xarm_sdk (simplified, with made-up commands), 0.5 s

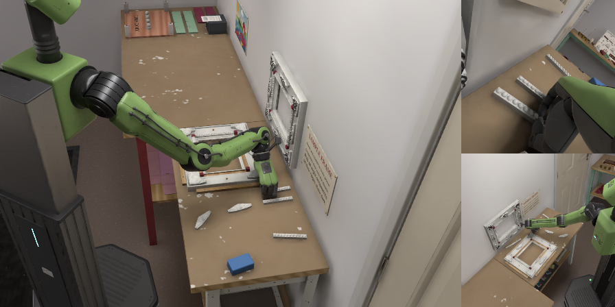R 392 -593 -1, 0 0 -100, -72 -69 0, 3, tips 18 34 106, 18 59 108, 7 44 70, -10 40 62. Base. Camera -743 -940 1171, 70 31 -64, 43 -90 3
arm.set_servo_cartesian([392.1, -593.2, -0.7, 179.8, -0.1, -46.1])
arm.set_gripper_position(23)
arm.move_thumb(17.5, 33.6, 105.8)
arm.move_index(18.3, 58.7, 107.6)
arm.move_middle(6.7, 43.6, 70.2)
arm.move_ring(-10.1, 40.2, 62.1)
base.move(0.0, 0.0, 0.0)

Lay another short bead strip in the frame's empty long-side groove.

arm.set_servo_cartesian([391.7, -592.3, 8.8, 179.3, 0.4, -45.1])
arm.set_gripper_position(0)
arm.move_thumb(17.9, 39.4, 103.9)
arm.move_index(19.4, 52.7, 105.3)
arm.move_middle(6.7, 43.6, 64.4)
arm.move_ring(-10.1, 41.4, 56.4)
